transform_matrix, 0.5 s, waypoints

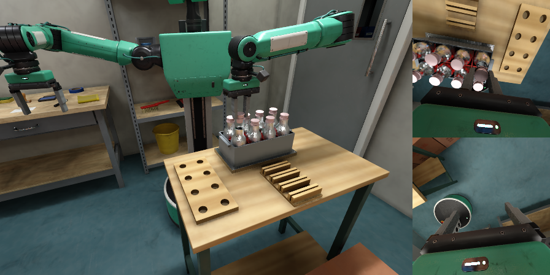R 440 -536 257, 0 0 -100, 0 -100 0, 110. L 494 117 208, 0 0 -100, 25 -97 0, 30. Base. Camera 1114 -59 466, -88 8 -48, 11 99 -4
right matrix: 1.000 -0.001 -0.002 0.440 -0.001 -1.000 0.002 -0.536 -0.002 -0.002 -1.000 0.257; gripper: 0.110
left matrix: 0.969 0.247 0.003 0.494 0.247 -0.969 0.004 0.117 0.004 -0.004 -1.000 0.208; gripper: 0.030
base: 0.000 0.000 0.000

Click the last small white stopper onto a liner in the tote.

right matrix: 1.000 -0.001 -0.002 0.440 -0.001 -1.000 0.000 -0.536 -0.002 0.000 -1.000 0.257
left matrix: 0.969 0.248 0.004 0.495 0.248 -0.969 0.003 0.116 0.004 -0.002 -1.000 0.187; gripper: 0.000
